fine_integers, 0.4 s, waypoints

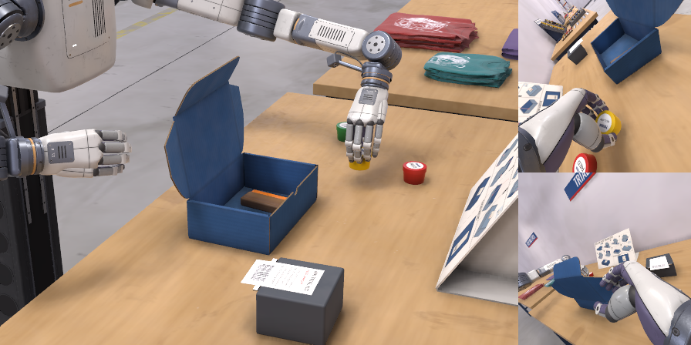R 366 -306 1021, 3 94 -35, 97 6 24, 32, tips 15 24 124, 21 70 125, 4 70 126, -12 70 122, -27 72 109. L 667 180 868, 1 0 -100, -3 100 0, 44, tips 15 -17 124, 21 -75 126, 4 -76 126, -12 -69 122, -27 -71 110. Base. Camera 1136 -1451 1571, -36 84 -41, 92 39 0
36607,-30617,102060,-13332,-16730,-11868,3162,1513,2366,12423,2129,7016,12545,371,7040,12558,-1246,7046,12155,-2689,7193,10896,66730,18035,86823,-408,31363,5,4352,1526,-1716,12442,2098,-7501,12561,395,-7635,12566,-1226,-6855,12191,-2728,-7058,10951,0,0,0

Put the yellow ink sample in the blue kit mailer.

36594,-30607,102065,-13332,-16731,-11870,3138,1483,2311,12425,2132,7002,12542,374,7042,12582,-1249,7087,12166,-2702,7198,10895,60911,9288,93362,4636,31102,-27,2858,1631,-3598,12138,2041,-6346,12349,381,-6898,12424,-1228,-6840,12192,-2733,-7039,10950,1,4,0
